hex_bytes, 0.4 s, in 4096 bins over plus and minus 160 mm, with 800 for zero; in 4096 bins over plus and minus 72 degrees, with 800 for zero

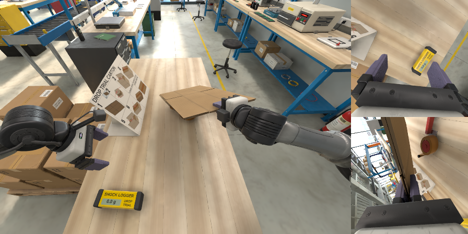R 157 329 326, -29 47 83, 16 88 -45, 8. L -233 375 181, 40 91 15, 34 0 -94, 94. Base. Head -12 50. Camera 625, 0 77 64, 100 0 0

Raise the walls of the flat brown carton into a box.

82F85E80181062B70CFD680080080080080080000F800800800800800
